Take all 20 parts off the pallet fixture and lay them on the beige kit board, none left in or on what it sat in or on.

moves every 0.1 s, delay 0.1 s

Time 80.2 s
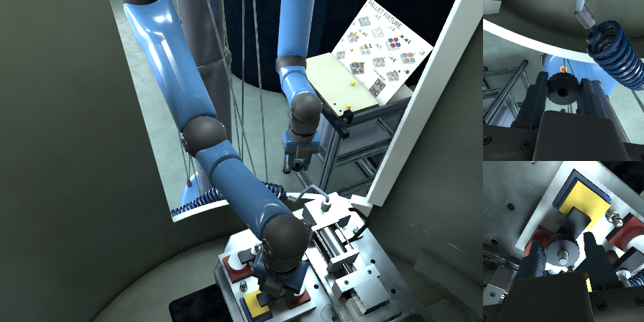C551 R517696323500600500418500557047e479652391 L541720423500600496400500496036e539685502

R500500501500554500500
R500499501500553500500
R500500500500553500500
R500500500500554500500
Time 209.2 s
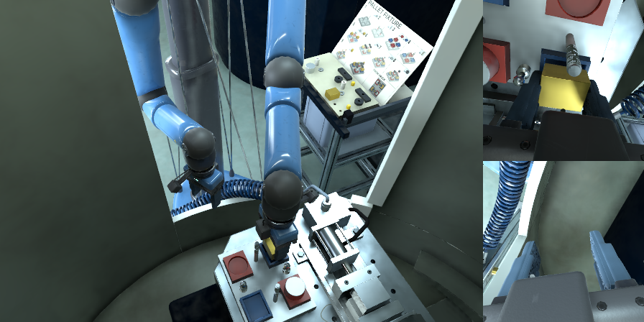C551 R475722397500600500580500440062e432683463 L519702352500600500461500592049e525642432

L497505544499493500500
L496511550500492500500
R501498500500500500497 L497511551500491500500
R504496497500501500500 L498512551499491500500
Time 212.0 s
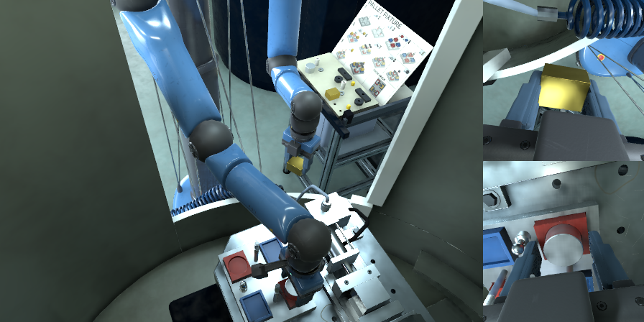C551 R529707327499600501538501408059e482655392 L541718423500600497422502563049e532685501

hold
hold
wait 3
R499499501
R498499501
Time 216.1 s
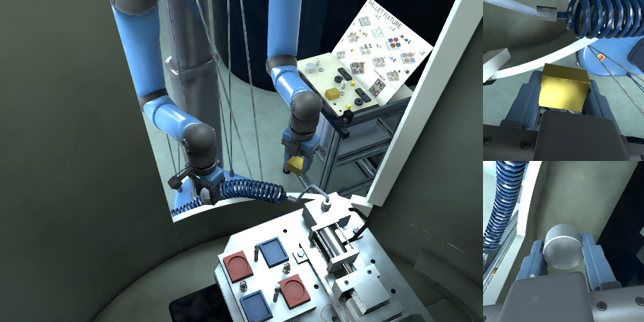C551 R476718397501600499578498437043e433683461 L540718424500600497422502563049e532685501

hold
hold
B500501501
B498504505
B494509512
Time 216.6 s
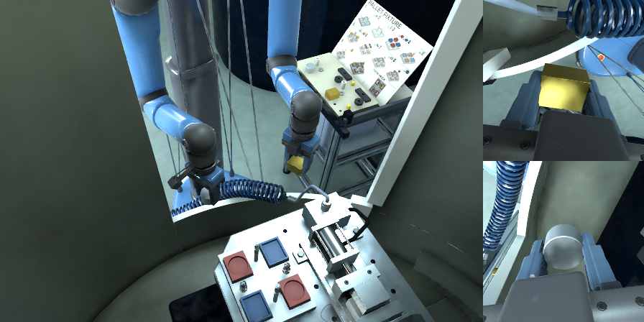C551 R476718397501600499578498438043e433683461 L541718424500600497422502562049e532685501

B491515520
B488521527
B485526533
B482530538
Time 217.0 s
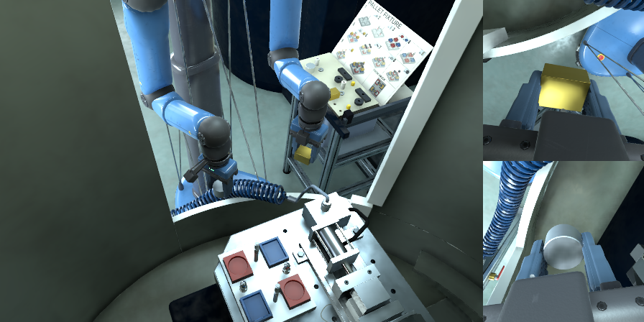C551 R489718407501600499583498444043e441683468 L550718439501600497417502556049e535685516

B480533543
B477536548
B475539552
B474541555
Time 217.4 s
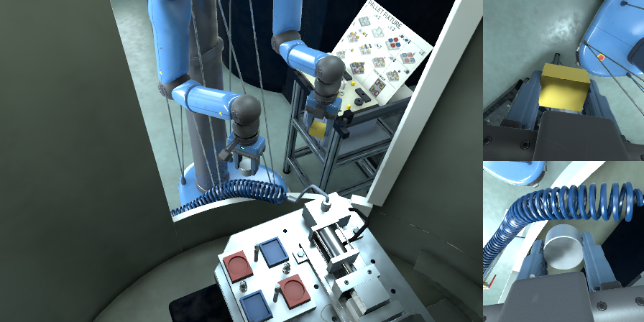C551 R508718427501600499590498457043e452683481 L565718468501600497410502543049e538685542

B474542556
B473543557
B473543557
B474542555
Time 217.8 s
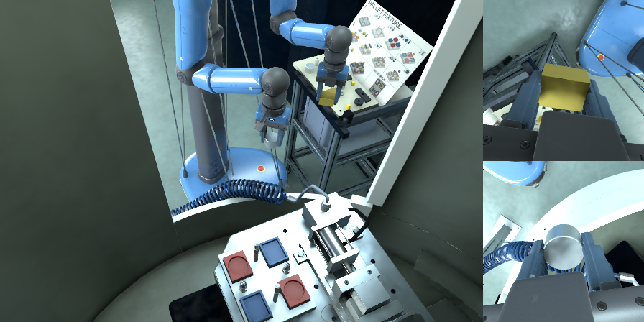C551 R525718452501600499596498471043e460683493 L575718501501600497404502528049e538685565

B475540553
B477537550
B479534546
B481531541
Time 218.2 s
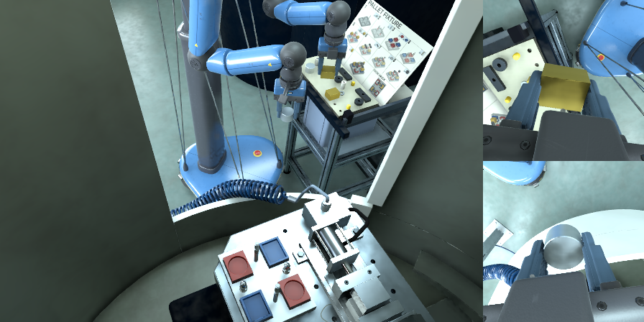C551 R539718480502600499599498487043e468683510 L579718537502600497401502513049e532685595

B484527536
B487523530
B490518523
B493512516
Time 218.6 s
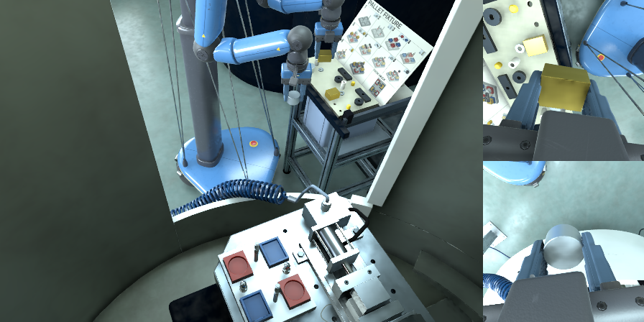C551 R545718499502600499600498498043e471683523 L580718560502600497400502502049e526685614

B496506509
hold
hold
hold
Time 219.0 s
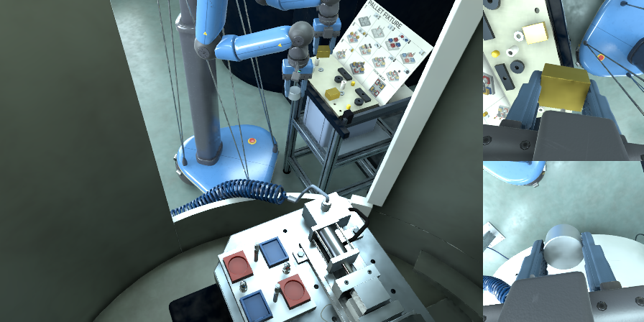C551 R546718503502600499600498500043e472683526 L579718565502600498400502500049e524685619

hold
hold
hold
hold
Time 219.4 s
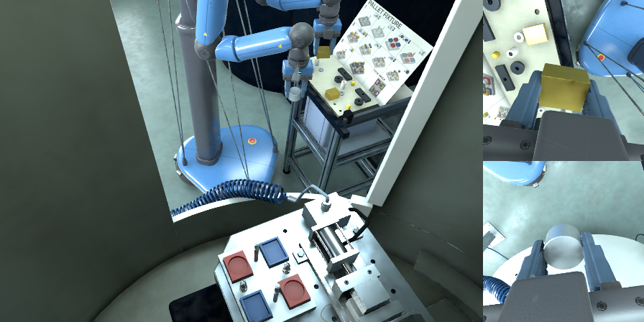C551 R546718503502600500600498500043e472683526 L579718564502600498400502500049e524685619

hold
hold
R503501503500499500500 L499500504500499500500
R508503507500498500500 L498502510500498500500
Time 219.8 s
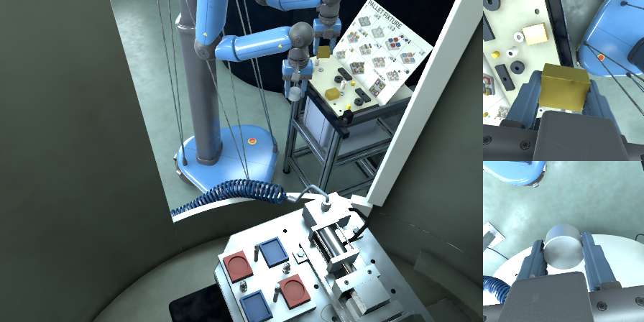C551 R546718503502600500600498500043e472683526 L579718564502600498400502500049e524685619

R516506514500497500500 L497506519500496500500
R523509520500496500500 L496510528500495500500
R530512525500494500500 L496514536500493501500
R534514529501493500500 L495516541501492501500
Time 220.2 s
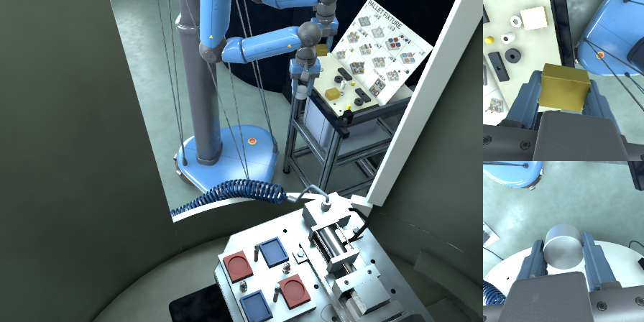C551 R557723511501600499600499507043e479685522 L578723577502600498400501491049e516685626

R536515530501493500500 L495517543501492500500
R537515530500492500500 L494517544501491500500
R537514530500492500500 L494517545501491501500
R537514530501493500500 L494517545501491501500
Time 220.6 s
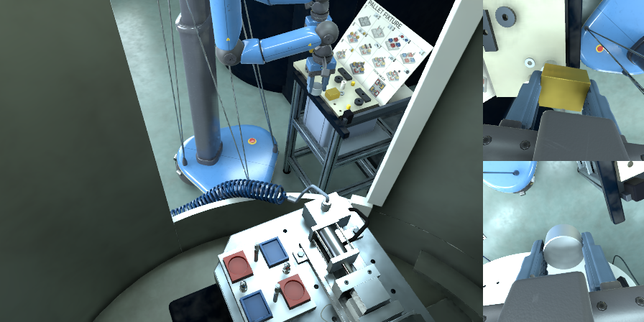C551 R571729523500600499598500518043e490685521 L576731594501600499402501480049e507684631

R537515530501493499500 L494517544501491500500
R537515530500493499500 L494517542501492500500
R537515530500493500500 L495514537501493500500
R536514529501492500500 L496511530501494500500
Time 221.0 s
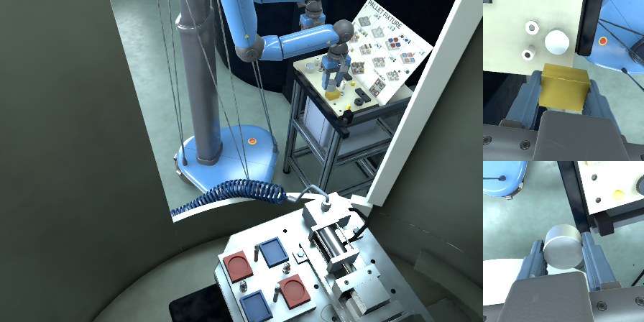C551 R588736537500600499596500528043e506683524 L573739613500600499406500467049e496682630

R532512526501493500500 L498507521501496500500
R527510521501495499500 L498504513501497500500
R518506514500497499500
R510503508500498500500
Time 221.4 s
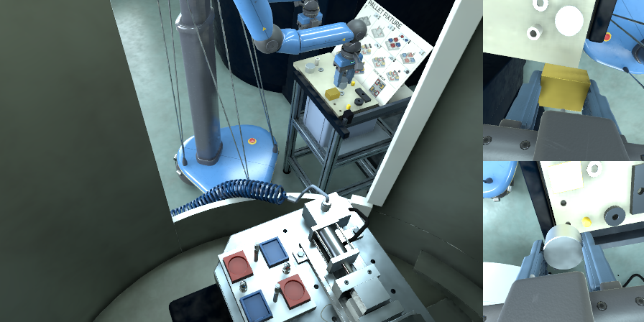C551 R601742548500600500593500537043e522678529 L573743621500600500408500461049e492681627

R505501503
L500498500
hold
hold
hold
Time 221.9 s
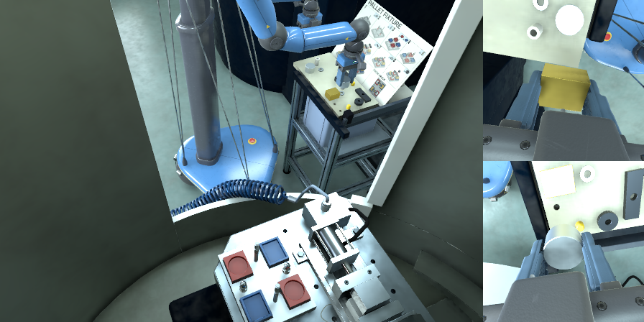C551 R603743549500600500592500538043e526677530 L573743621500600500408500461049e493681626

hold
hold
R500500500
hold
R500499500
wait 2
R499503500 L499502500
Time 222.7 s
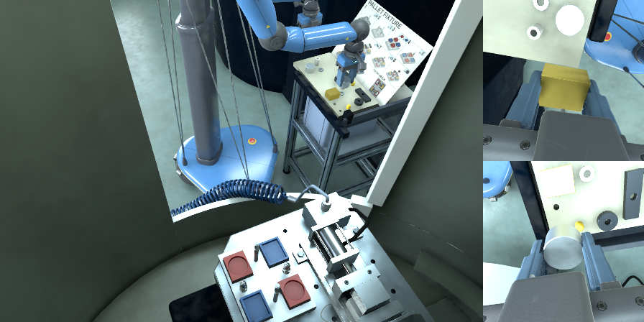C551 R603743549500600500592500538043e526677530 L573743621500600500408500461049e493681626

R499509500 L499508500
R499517500500499499500 L499517500
R500525500 L500524500
R499530500 L500528500500500501500
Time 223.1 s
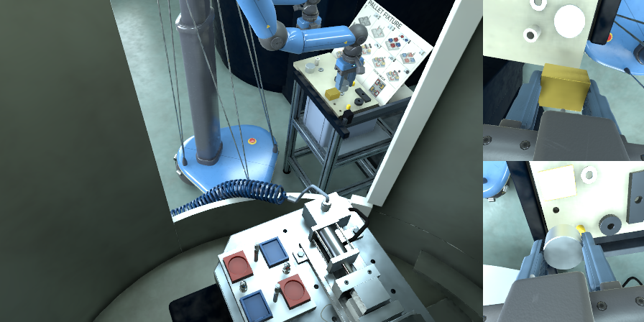C551 R603749549500600500592500539043e526677530 L572749621500600500408500461049e493681626

R499531500 L500530500
R499531500 L499530500
R500528500 L499527500
R500521500 L500520500
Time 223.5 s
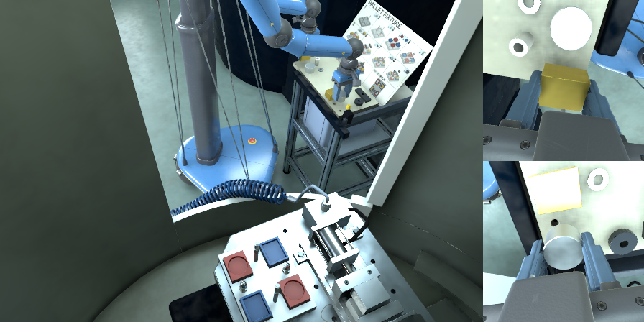C551 R603765549500600500592500539043e531674532 L572765621499600500408499461049e497682626

R500514500 L500513500
R499510500 L499508500
R499506500 L499505500
R499503500 L500502500
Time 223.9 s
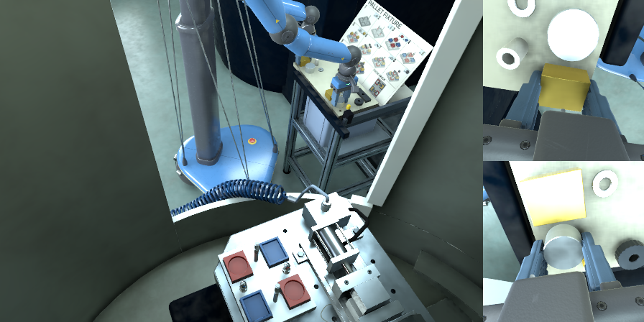C551 R603770549500600500592500539043e534672532 L572770621499600500408499461049e498683626

hold
hold
R499502500500500500514 L500502500500500500514
R499502500500500500513 L499502500500500500512
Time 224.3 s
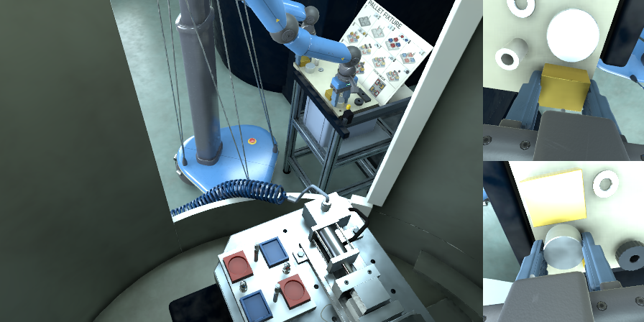C551 R603770549500600500592500539043e535672532 L572770621500600500408500461049e498683626

hold
L500501500
R500498500 L501498500
R500494500 L500494500
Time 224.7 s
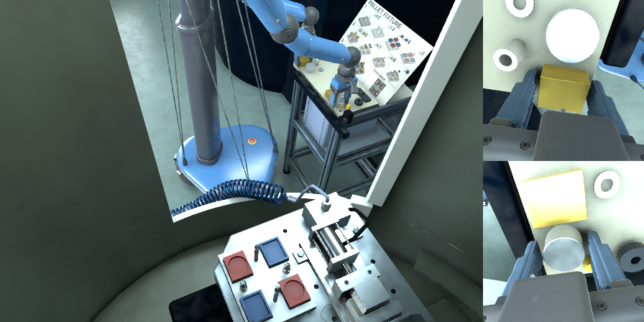C551 R603770549500600500592500539056e535672533 L572771621500600500408500461061e498683626

R500487499 L499489500
R498476498500501500500 L499484499
R494467496500503500500 L500481497
R482467489500510500500 L498480489500498500500
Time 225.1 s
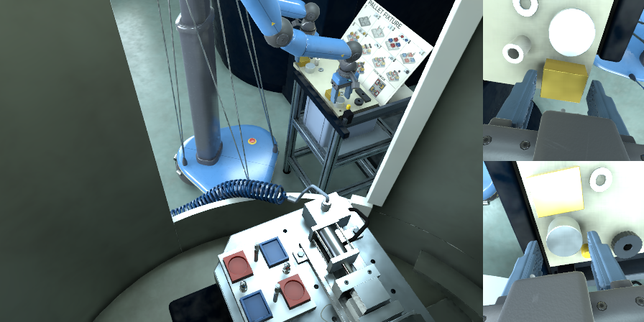C551 R602762549501600500593499538056e530674531 L573765621500600500408500461061e497683626

R470471482500516500476 L497478480500495500500
R465475479500518500500 L496473471499493500500
R465477479500519501500 L495469464499492500470
R465477479500519501500 L495468461499491500500
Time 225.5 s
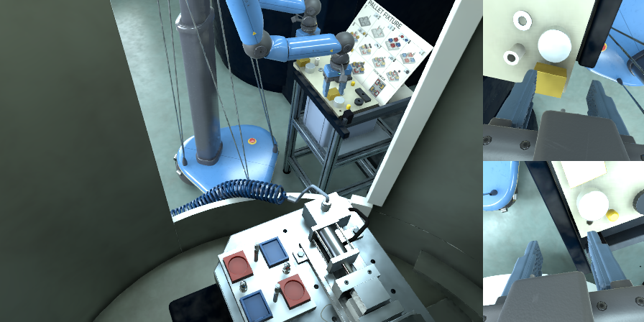C551 R589749541501600500599499515056e513682526 L571754611500600500411500454061e495682630

R466477479500519501500 L495467460499491500500
R466477478500519501500 L495466459499491500500
R466477478500519501500 L496466459499491501500
R465477478500519501500 L496466459499491501500
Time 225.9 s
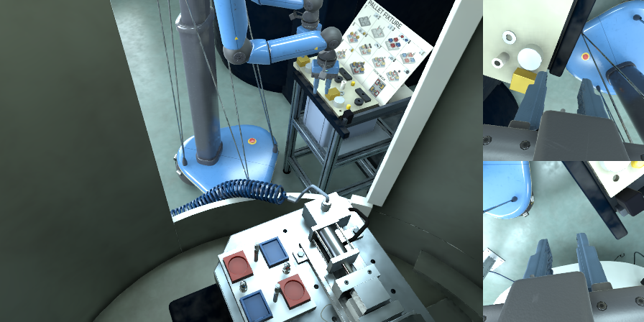C551 R572738530501600500599499483032e493685521 L568737591501600499420500441031e502683636

R465477479500519501500 L495467460499491500500
R465477479500519500500 L496471464499492500500
R466478479500518500500 L497475470499493501500
R469480481500516501500 L498482479500495501500
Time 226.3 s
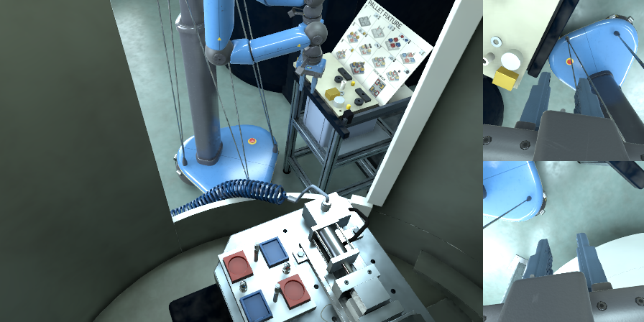C551 R559728522501600501591499459032e481685521 L567725576502600499427500432031e509684633

R474483484499514501500 L498490488
R482488489499511501500 L499496495499499500500
R489493494500506501500
R495497497500503501500
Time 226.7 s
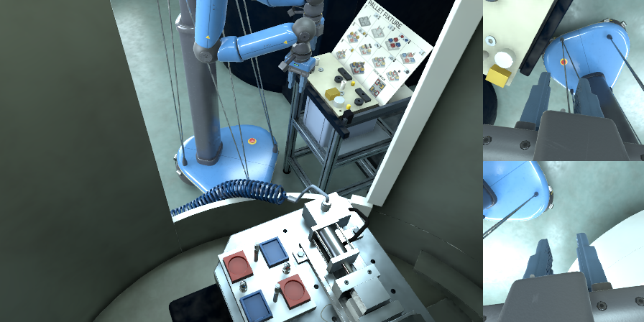C551 R549722516501600500582500443032e472683522 L566721572501600498429500429031e514685629

R499499499
hold
hold
hold
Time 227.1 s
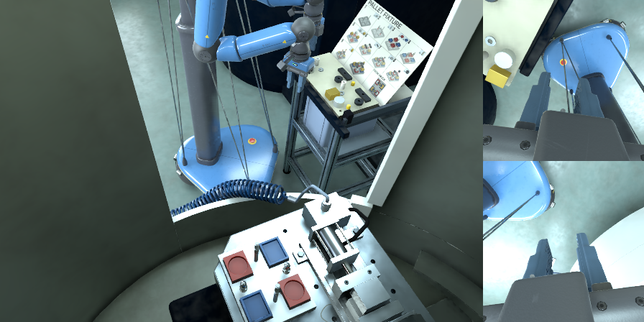C551 R548721516500600500581500441032e471683523 L566721572501600498429500429031e514685630

B500500499
L500499500 B503495492
B509487478
B516478463
B521470450
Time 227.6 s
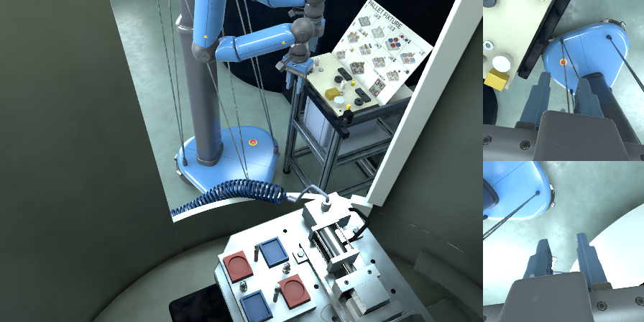C551 R547721512500600499579500439032e470683520 L566721567501600497427499432031e516685626

B524464440
B526460433
L499500499501500500500 B527459431
B525460434
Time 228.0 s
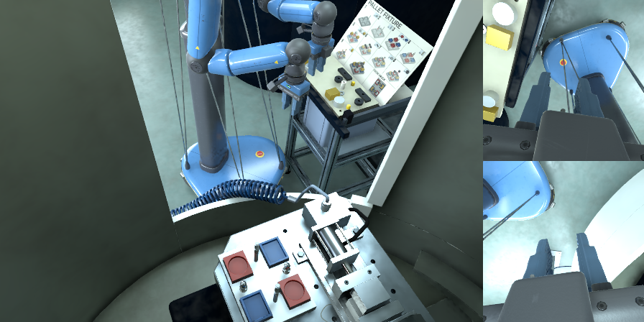C551 R540722483500600500567500426032e465683506 L569721533501600498416499446031e529685601

L498499502 B523465440
B519471449
B515478462
B509487477
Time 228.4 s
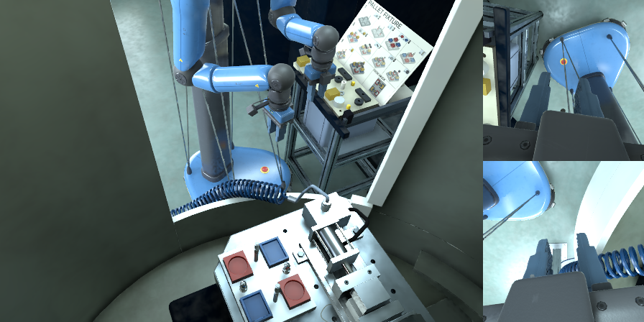C551 R526722455500600501552500414032e457683492 L564721500501600499407500462031e538685574

B505495490
B506496489
B513490477
B520484464
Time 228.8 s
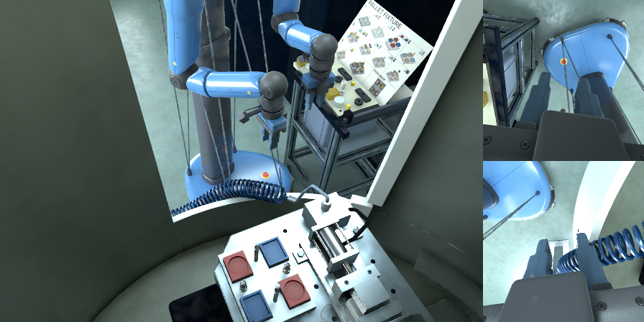C551 R521721449500600500547500412032e455683489 L562721492500600498406500467031e540685566

B527478452
B532473443
B535470437
B535470435
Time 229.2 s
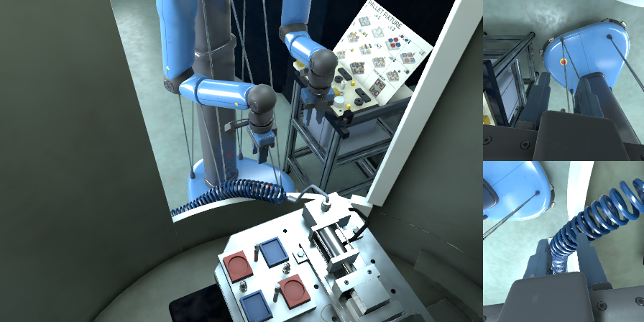C551 R511721431500600500534500406032e451683480 L557721468500600498402500481031e546685544

B534471436
B530474442
B526478450
B521483461
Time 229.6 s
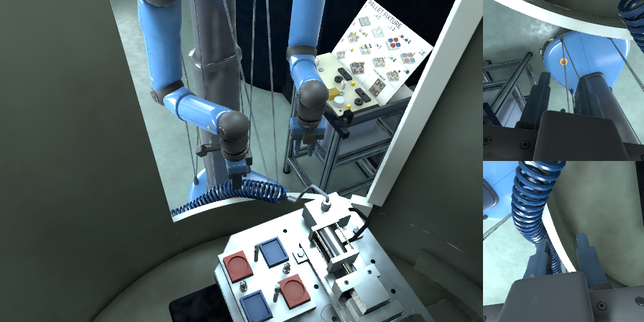C551 R493722409500600500515500401032e443683469 L545721436500600498400500500031e549685514

B514489475
B506496489
hold
hold
